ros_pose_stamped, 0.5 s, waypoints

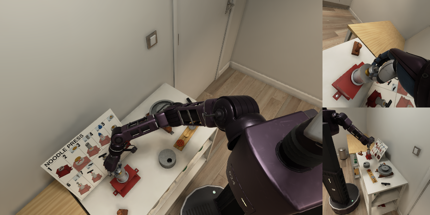R 492 -292 197, -1 -1 -100, 73 68 -1, 19, tips 13 24 104, 21 55 105, 5 55 105, -8 34 52, -18 33 48. Base. Camera 315 74 1097, -11 -59 -80, -96 27 -7
pose: {position: {x: 0.4921, y: -0.2923, z: 0.1973}, orientation: {x: -0.401, y: -0.916, z: 0.006, w: 0.002}}
gripper: {position: 0.0185}
thumb: {thumb_x: 0.0126, thumb_y: 0.0236, thumb_z: 0.1041}
index: {index_x: 0.0208, index_y: 0.0548, index_z: 0.1054}
middle: {middle_x: 0.0052, middle_y: 0.0547, middle_z: 0.1051}
ring: {ring_x: -0.0081, ring_y: 0.0339, ring_z: 0.0525}
little: {little_x: -0.0176, little_y: 0.0329, little_z: 0.0475}
base: {forward: 0.0000, left: 0.0000, turn_left: 0.000}

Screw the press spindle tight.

pose: {position: {x: 0.4928, y: -0.2914, z: 0.1962}, orientation: {x: -0.836, y: -0.548, z: 0.001, w: 0.002}}
gripper: {position: 0.0035}
thumb: {thumb_x: 0.0143, thumb_y: 0.0400, thumb_z: 0.0992}
index: {index_x: 0.0190, index_y: 0.0439, index_z: 0.1024}
middle: {middle_x: 0.0050, middle_y: 0.0449, middle_z: 0.1014}
ring: {ring_x: -0.0080, ring_y: 0.0338, ring_z: 0.0490}
little: {little_x: -0.0177, little_y: 0.0340, little_z: 0.0441}
